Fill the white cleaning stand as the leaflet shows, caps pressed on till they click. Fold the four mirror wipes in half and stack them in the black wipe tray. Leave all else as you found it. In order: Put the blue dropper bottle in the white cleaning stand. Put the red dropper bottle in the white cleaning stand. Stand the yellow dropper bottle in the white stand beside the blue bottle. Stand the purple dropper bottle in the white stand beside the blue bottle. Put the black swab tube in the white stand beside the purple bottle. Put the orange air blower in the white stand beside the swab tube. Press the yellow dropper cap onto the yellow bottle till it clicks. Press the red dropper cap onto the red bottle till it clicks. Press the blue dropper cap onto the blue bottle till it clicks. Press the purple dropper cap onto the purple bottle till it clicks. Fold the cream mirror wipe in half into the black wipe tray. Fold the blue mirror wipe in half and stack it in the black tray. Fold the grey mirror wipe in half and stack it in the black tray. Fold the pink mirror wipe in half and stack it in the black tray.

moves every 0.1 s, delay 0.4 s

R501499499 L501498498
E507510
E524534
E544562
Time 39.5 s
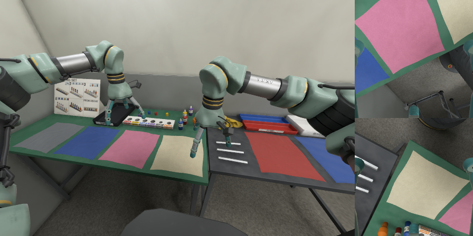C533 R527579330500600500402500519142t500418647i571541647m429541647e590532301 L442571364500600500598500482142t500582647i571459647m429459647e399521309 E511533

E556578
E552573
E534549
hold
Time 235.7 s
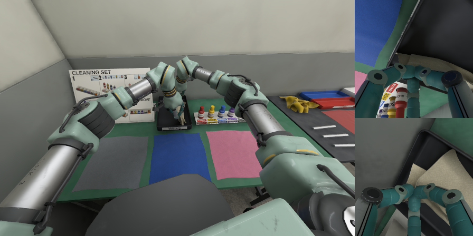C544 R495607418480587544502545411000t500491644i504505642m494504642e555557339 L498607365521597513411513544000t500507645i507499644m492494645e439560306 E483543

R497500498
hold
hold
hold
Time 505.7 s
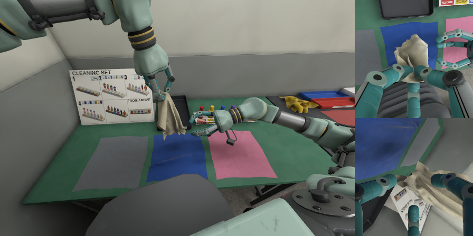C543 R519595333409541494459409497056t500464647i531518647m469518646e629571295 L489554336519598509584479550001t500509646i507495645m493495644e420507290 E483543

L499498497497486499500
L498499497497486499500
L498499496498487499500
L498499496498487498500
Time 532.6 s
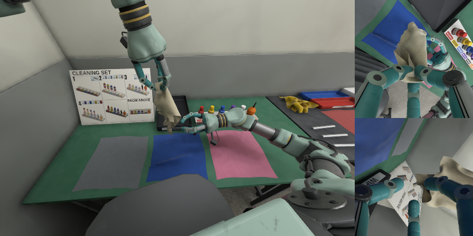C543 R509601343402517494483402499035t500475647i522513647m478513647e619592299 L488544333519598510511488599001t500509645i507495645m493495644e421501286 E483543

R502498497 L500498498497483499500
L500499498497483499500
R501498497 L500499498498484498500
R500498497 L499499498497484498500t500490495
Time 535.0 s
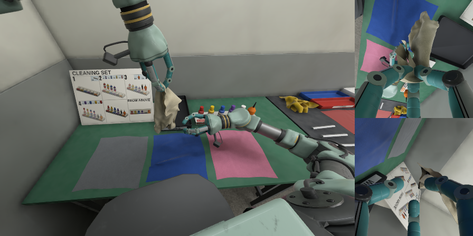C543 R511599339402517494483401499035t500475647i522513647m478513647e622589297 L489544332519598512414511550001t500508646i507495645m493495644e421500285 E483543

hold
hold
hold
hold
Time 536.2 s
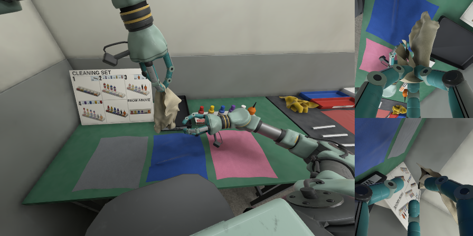C543 R511599339402517493483401499036t500474647i523513647m478513647e622589297 L489544332519597512414511550001t500508646i507495645m493495644e421500285 E483543

R486496500500486500500
R485497499500488500500
R485497498500492500500 L500498498
R485498496
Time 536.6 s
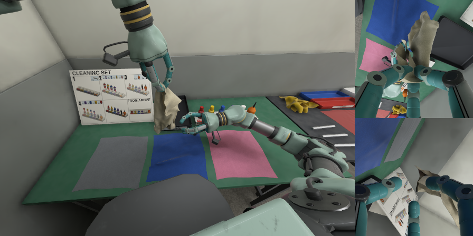C543 R507598339403517481483401497040t500472647i524514647m476514647e616592303 L489544332519597512414511550001t500508646i507495645m493495644e421500285 E483543

R485498495500498500500
R487499495
R489499495
R491499495
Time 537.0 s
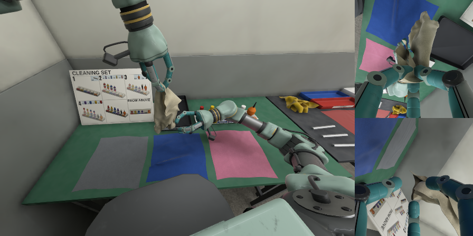C544 R502598338406517470484401495040t500472647i524514647m476514647e609594308 L489544332519597512414511550001t500508646i507495645m493495644e421500285 E483543

hold
R496498497
hold
hold
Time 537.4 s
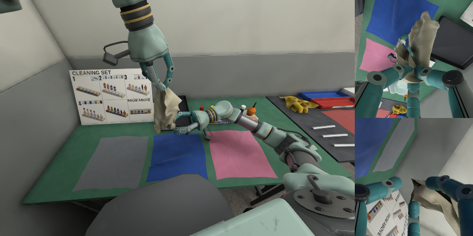C543 R498598337406517469484401495040t500472647i524514647m476514647e607595310 L489544332519597512414511550001t500508646i507495645m493495644e421500285 E483543

hold
hold
Rt500504500i496498500m504498500
R499498498t500505500m504497500
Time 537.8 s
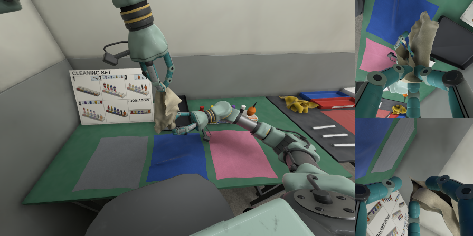C543 R498598337406517469484401495040t500472647i524514647m476514647e607595310 L489544332519597512414511550001t500508646i507495645m493495644e421500285 E483543

R499497498t500505500i496497500m504497500
Rt500505500i496497500m505497500
R499497499t500505500i496497500m505498500
R499497499t500505500i495498500m505498500
R498497499t500505500i495498500m505497500
R498497498t500505500i495498500m505497500
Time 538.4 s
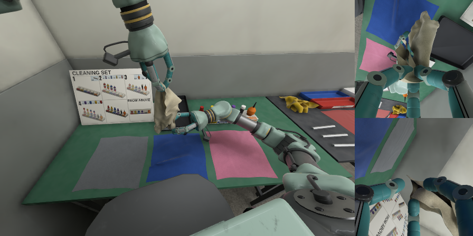C543 R497597336406517469484401495029t500478647i520511647m481511647e607595310 L489544332519597512414511550001t500508646i507495645m493495644e421500285 E483543

R498497498t500505500i495497500m505497500
R499496498t500505500i495497500m505497500
Rt500505500i495497500m505497500
R499497499t500505500i495497500m505497500
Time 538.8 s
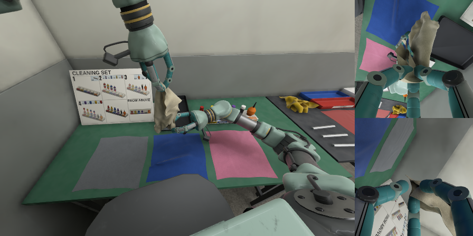C543 R497597337406517469484401495016t500484647i514509647m487508647e607595310 L489544332519597512414511550001t500508646i507495645m493495644e421500285 E483543

R499497499t500505500i495497500m505497500
R498497499t500505500i495497500m505497500
Rt500506500i493496499m507496499
Rt500507499i492495498m506497498
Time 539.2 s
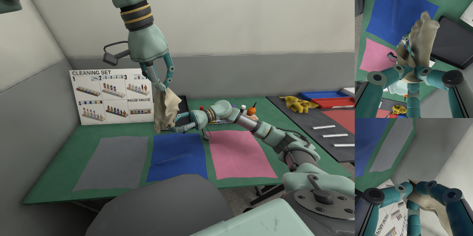C543 R497596336406517469484401495003t500491647i509505647m492505647e607595311 L489544332519597512414511550001t500508646i507495645m493495644e421500285 E483543

Rt500508496i489494494m511493494
Rt500519488i476487483m525485482
Rt500528481i466482471m535479470
Rt500530479i464482467m538478465
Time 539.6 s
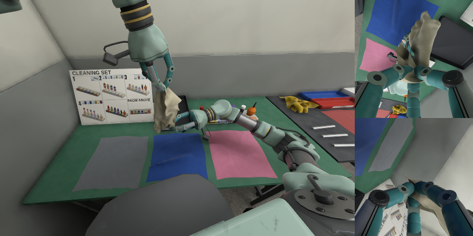C543 R497596336406517469484401495001t500492649i508504649m492505650e606595311 L489544332519597512414511550001t500508646i507495645m493495644e421500285 E483543

Ri465482468
hold
hold
hold
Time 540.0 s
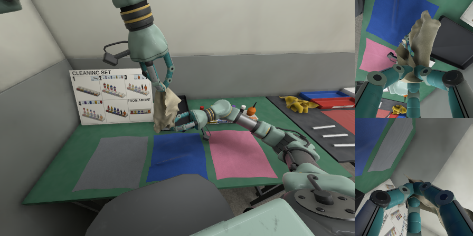C543 R497596336406517469484401495000t500494648i506501648m493505649e606595311 L489544332519597512414511550001t500508646i507495645m493495644e421500285 E483543

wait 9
R503495498501501498500 L496499498500502500500
R508491498503502497500 L494499498501505500500
R514486498504504495500 L490500498502508500500
R517483498505505493500 L487501498503511500500
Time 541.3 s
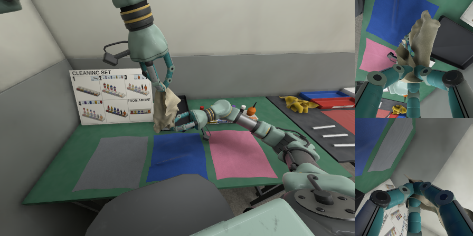C543 R497596336406517469484401495000t500493648i506501648m494505649e606595311 L489544332519597512414511550001t500508646i507495645m493495644e421500285 E483543

R520479499506506492500i464482467 L485502498503513500500
R522477499506507491500 L484503497503515500500
R522475499506507490500m535478467 L484503497504516500500
R521475498507507490500 L485504497504516500500
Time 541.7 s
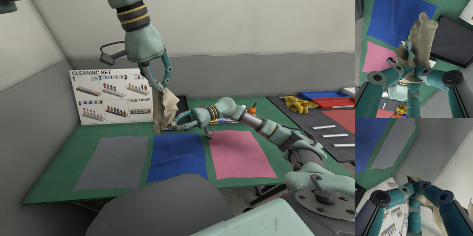C544 R501592336406523474479403492000t500494648i506501648m494505649e611589309 L486545332520597512418510557001t500508646i507495645m493495644e418501284 E483543

R518474498507507490500 L486505498504516500500
R516475498507507490500 L488506498504516500500
R514474498505506490500 L489506498504516500500
R512475498503504490500 L490506498505515499500
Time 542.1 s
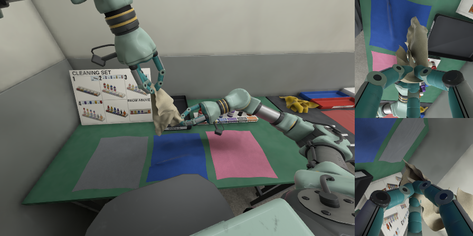C543 R509585337408535484467407487000t500494648i507500648m496505648e619578306 L481546332522597512431507572001t500508646i507495645m493495644e412503283 E483543

R510474498501503491500 L490508499505515498500
R509474498500503490500 L491510498505515497500
R509473498500502490500 L491512498505515497500
R508473498500502490500 L492513498505515497500
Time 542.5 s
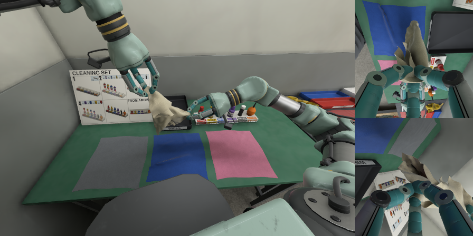C543 R514576337412547494454413483000t500494648i508500649m497505648e623569305 L477549332525596512446503584001t500508646i506495645m493495644e407506283 E483543

R508473497500502490500 L492514499506515497500
R507473497500502490500 L493514499506515497500
R505473497500502490500 L494514499506515497500
R504473497500502490500 L494514499505515497500
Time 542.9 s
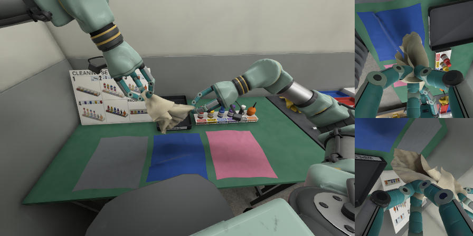C543 R518568337418557496444419485000t500494648i508499649m498506648e622563308 L474553332530594513463499593001t500508646i506495645m493495644e401511282 E483543

R502474498500502490500 L495514499506515497500
R501475498500502490500 L497515499506515497500
R499475498501502491500 L499514499507515497500
R498476497501502491500 L500514499507515497500
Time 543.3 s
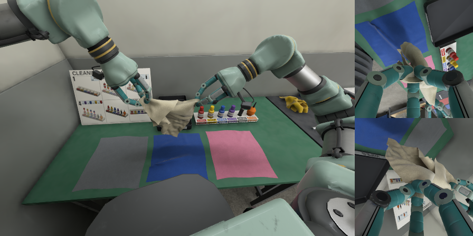C543 R521559336426567498434426486000t500495647i509499649m499507647e618557312 L473558332536592514480493598001t500508646i506495645m493495644e396517282 E483543

R496477497501502492500 L502513499508514496500
R495478497501503492500 L504513499508514496500
R493478497501503492500 L506513499508514496500
R492478497501502492500 L507513499508514496500
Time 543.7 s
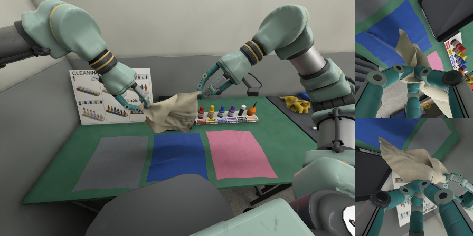C544 R520552335434575500426434487000t500495647i509499649m499507647e611550317 L471565331542590514498486599001t500508646i507495645m493495644e391525280 E483543

R491478497501502492500 L509513499508513496500
R490479497502502492500 L510513500508513496500
R489481497502502493500 L510512500507512496500
R490483497501502494500 L510510500506511497500m510507493
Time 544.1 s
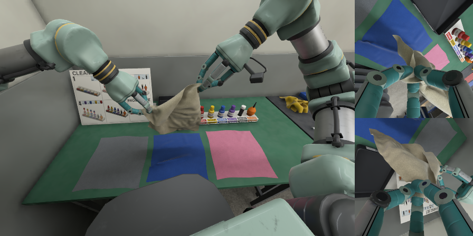C544 R518545335442581503419442489000t500495647i509499649m499507647e605541321 L473570331548586515514476596001t500508646i507495645m493495644e389531281 E483543

R492487497501501495500 L508508499505508498500
R494491498501501497500 L506505499504506499500
R496495498 L503502499502503499500
L501500499
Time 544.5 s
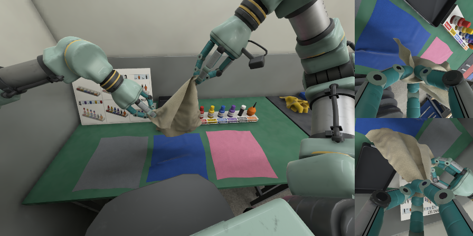C544 R515538334449586505414450490000t500495647i509499649m500507647e598533323 L477574331554583514527467590001t500508646i507495645m493495644e389537282 E483543

hold
hold
hold
hold
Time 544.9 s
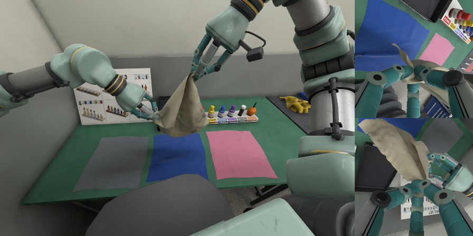C544 R514536334451587507413452491000t500495647i509499649m500507647e596530324 L479576331556582514531464588001t500508646i507495645m493495644e389539283 E483543

hold
hold
hold
hold
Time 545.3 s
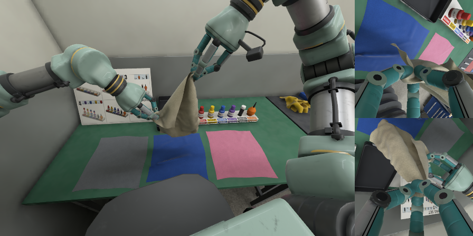C544 R514536334451587507413452491000t500495647i509499649m500507647e595530324 L479576331556582514531464588001t500508646i507495645m493495644e389539283 E483543

hold
hold
hold
hold
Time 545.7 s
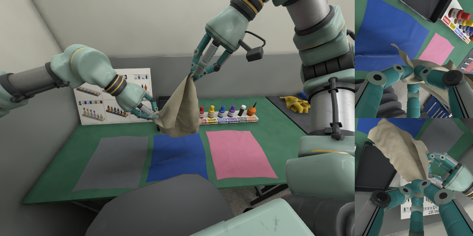C544 R514536334451587507413452491000t500495647i509499649m500507647e595530324 L479576331556582514531464588001t500508646i507495645m493495644e389539283 E483543

hold
hold
hold
hold
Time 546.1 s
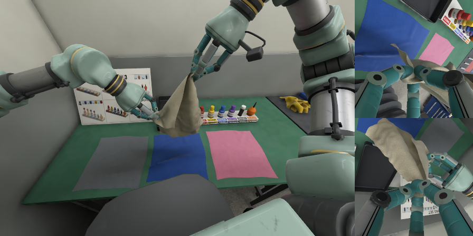C544 R514536334451587507413452491000t500495647i509499649m500507647e595530324 L479576331556582514531464588001t500508646i507495645m493495644e389539283 E483543

hold
hold
hold
hold
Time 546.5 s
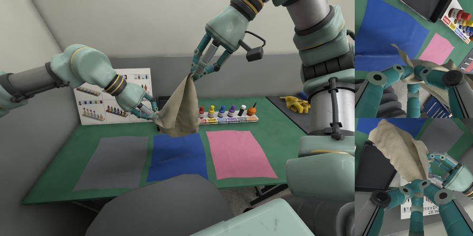C544 R514536334451587507413452491000t500495647i509499649m500507647e595530324 L479576331556582514531464588001t500508646i507495645m493495644e389539283 E483543

hold
L502501499
L504504500
L508508502500500499500
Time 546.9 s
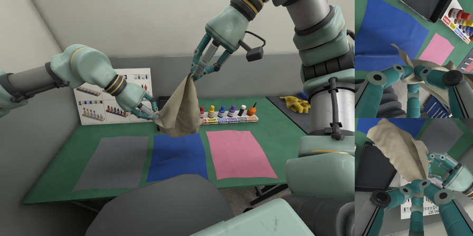C544 R514536334451587507413452491000t500495647i509498649m500507647e595530324 L479576331556582514531464588001t500508646i507495645m493495644e389539283 E483543

L510511503500500498500
L513514504500500497500
L514516504
L513515504501500498500
L511512504501500498500
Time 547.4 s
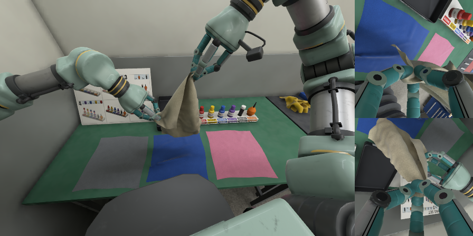C544 R514536334451587507413452491000t500495647i509498649m500507647e595530324 L481579332556581514531464588001t500508646i507495645m493495644e390541285 E483543

L508509502
L506506501
L503503500500500499500
hold
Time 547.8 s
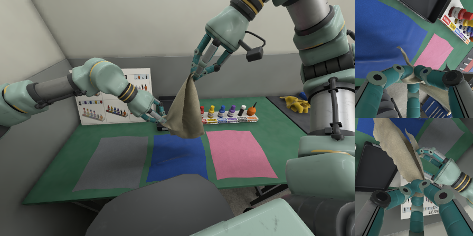C544 R514536334451587507413452491000t500495647i509498649m500507647e595530324 L486584334559580514530462588001t500508646i507495645m493495644e393545288 E483543

L500499499
hold
hold
hold
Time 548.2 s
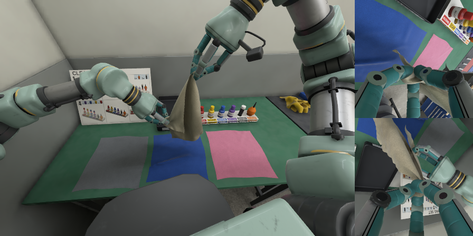C544 R514536334451587507413452491000t500495647i509498649m500507647e595530324 L488586335560579514530462588001t500508646i507495645m493495644e394547288 E483543

hold
L498498498
L496497498t500497497i494504495m504503496
L494496498t500510500i508497500m492496501
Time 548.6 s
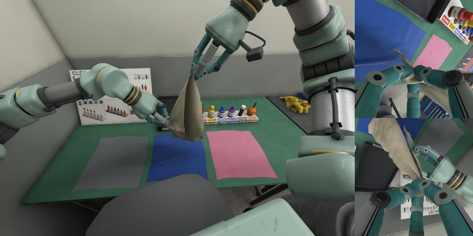C544 R514536334451587507413452491000t500495647i509498649m500507647e595530324 L488586335560579514529462588001t500508646i507495645m493495644e394547289 E483543

L493495498501500499500t500519501i517491501m484492502
L491494497t500519502i518489502m482490503
L490494496501500498500t500511501i513493502m488494502
L489495495501500498500i505497501m495497501
